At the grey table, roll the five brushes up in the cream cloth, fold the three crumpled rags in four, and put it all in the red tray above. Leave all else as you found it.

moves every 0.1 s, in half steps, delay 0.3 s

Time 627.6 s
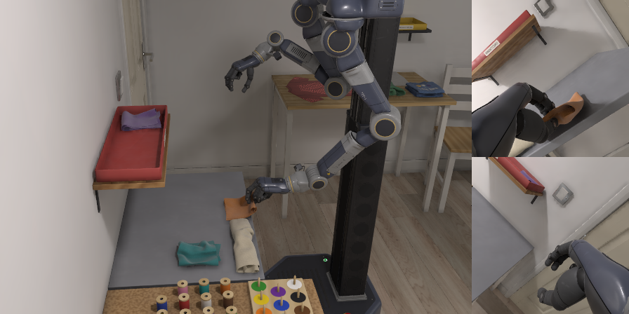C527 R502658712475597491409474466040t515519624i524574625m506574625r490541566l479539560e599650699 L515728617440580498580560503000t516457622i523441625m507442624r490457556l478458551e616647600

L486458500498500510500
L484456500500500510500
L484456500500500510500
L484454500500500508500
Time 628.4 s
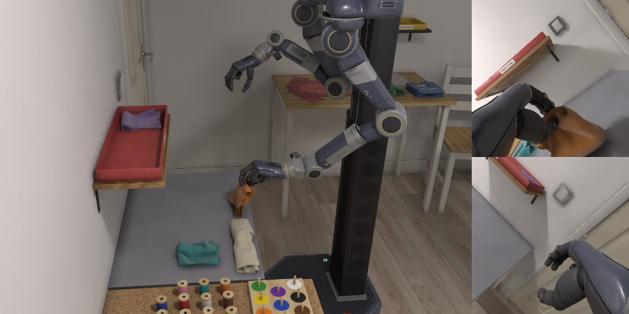C527 R502658712475597491409474466040t515519624i524574625m506574625r490541566l479539560e599650699 L508708617430571497571570502000t516457622i523441625m507442624r490457556l478458551e620644600

L484452498500502510500
L490470498
hold
hold
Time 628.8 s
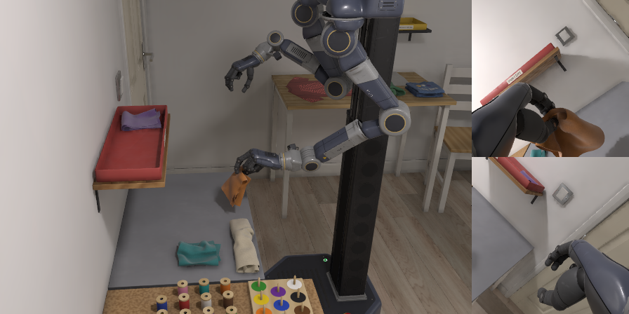C527 R502658712475597491409474466040t515519624i524574625m506574625r490541566l479539560e599650699 L504697616425566498566575501000t516457622i523441625m507442624r490457556l478458551e622642597

hold
hold
hold
hold
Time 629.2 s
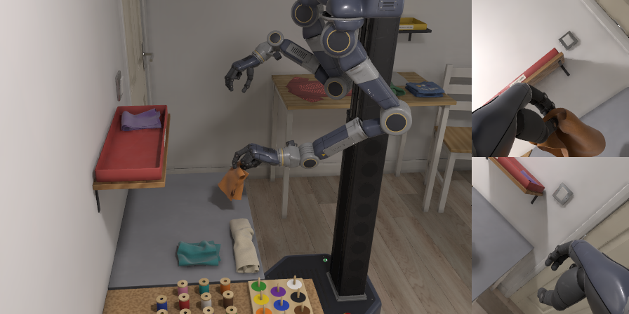C527 R502658712475597491409474466040t515519624i524574625m506574625r490541566l479539560e599650699 L503694616424565499565576501000t516457622i523441625m507442624r490457556l478458551e622642597

hold
hold
hold
hold
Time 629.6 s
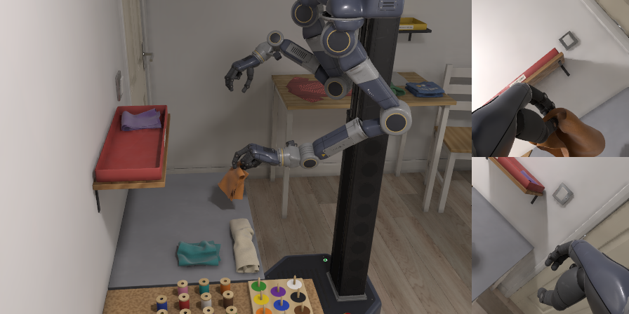C527 R502658712475597491409474466040t515519624i524574625m506574625r490541566l479539560e599650699 L503694616424565499565576501000t516457622i523441625m507442624r490457556l478458551e622642597

hold
L472502516
L444506532500498498500
L432506538500498496500
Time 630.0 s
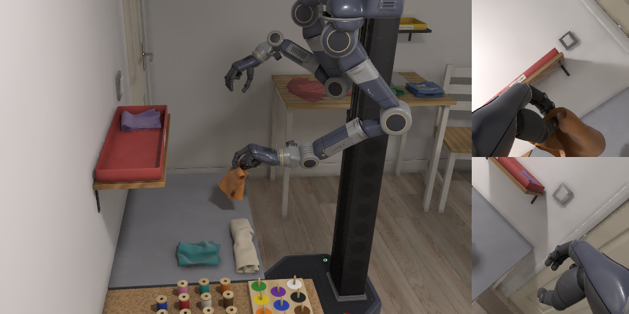C527 R502658712475597491409474466040t515519624i524574625m506574625r490541566l479539560e599650699 L503694616424565499564576501000t516457622i523441625m507442624r490457556l478458551e622642597

L432506536500498496500
L432508534500498496500
L434510532
L434514528500500496500
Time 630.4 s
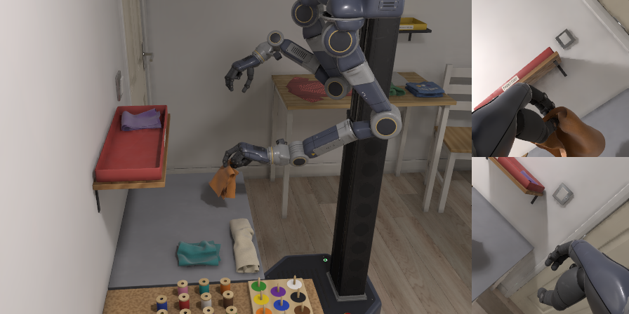C527 R503658712475597491409474466040t515519624i524574625m506574625r490541566l479539560e599650699 L493696621424566498565576502000t516457622i523441625m507442624r490457556l478458551e615648603

L434516524500500496500
L432518520500498496500
L434520518500498496500
L438520514500500496500
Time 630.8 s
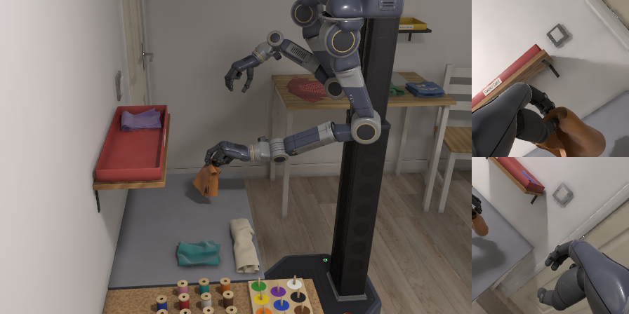C527 R502658712475597491409474467040t515519624i524574625m506574625r490541566l479539560e599650699 L477698628426568497567574502000t516457622i523441625m507442624r490457556l478458551e601654608

L446522512500500496500
L460522508
L474522506500498498500
L488522504
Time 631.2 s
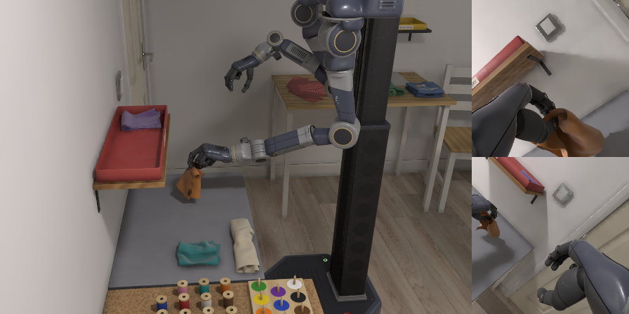C527 R502658712475597491409474467040t515519624i524574625m506574625r490541566l479539560e599650699 L461704632429570496570571503000t516457622i523441625m507442624r490457556l478458551e581659607

L498520500
L510520500
L516518502
L524516502
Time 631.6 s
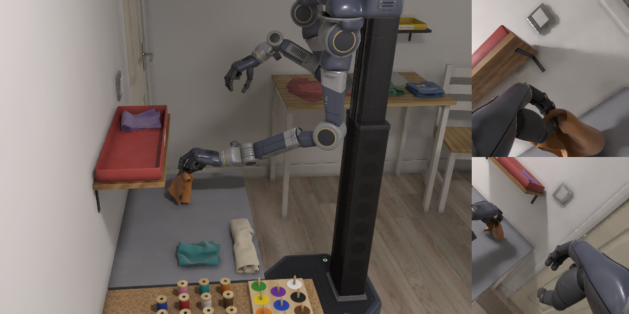C527 R502658712475597491409474466040t515519624i524574625m506574625r490541566l479539560e599650699 L456708633430571496571571504000t516457622i523441625m507442624r490457556l478458551e575659606

L528514502
L528514502
L530516502
L532516502500500498500
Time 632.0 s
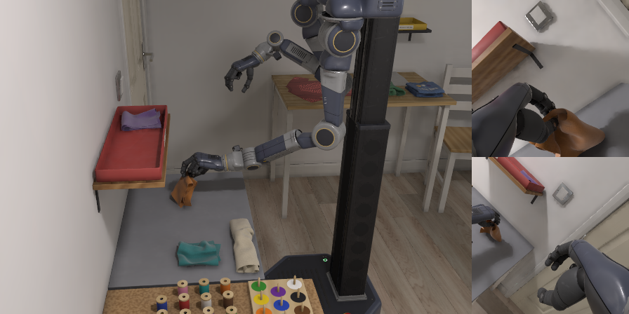C527 R502658712475597491409474467040t515519624i524574625m506574625r490541566l479539560e599650699 L459713634430571496571571504000t516457622i523441625m507442624r490457556l478458551e576659606

L532516502502500496500
L532516502502500496500
L536518502500500496500
L536518502500500496500
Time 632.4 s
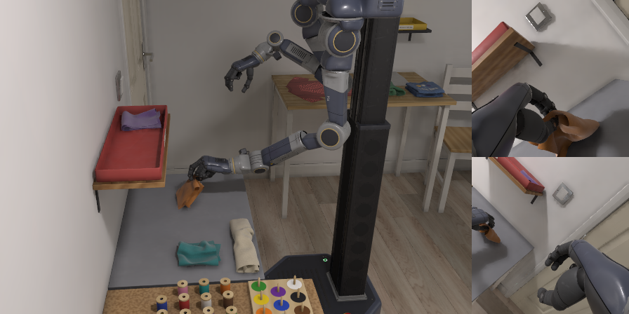C527 R502658712475597491409474466040t515519624i524574625m506574625r490541566l479539560e599650699 L466717634430572496572570504000t516457622i523441625m507442624r490457556l478458551e580659606

L534518504500500494500
L534518504500500492500
L536518504500502492500
L534518502500500492500
